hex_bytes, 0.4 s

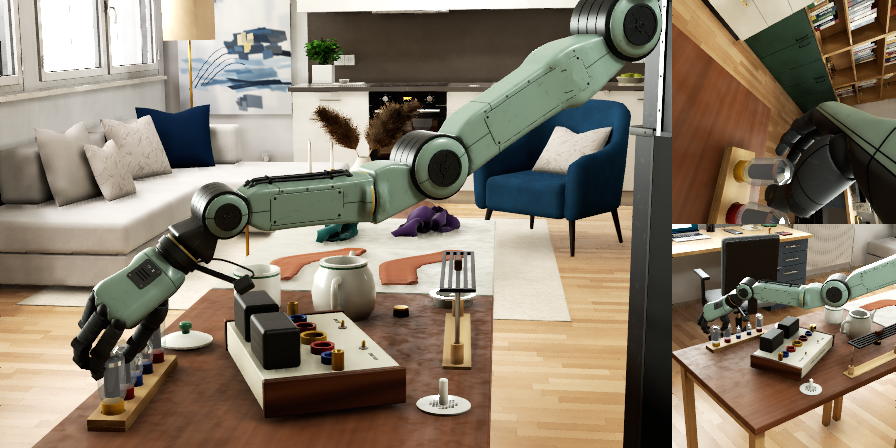R -325 450 1403, -42 85 32, -59 0 -81, 42, tips 20 27 149, 30 88 150, 8 88 150, -13 49 80. Base. Camera 548, 0 18 98, 100 1 0

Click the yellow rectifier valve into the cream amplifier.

8297F7844800800800BEE8028488018007AA8007FF7AA800800800800800800800
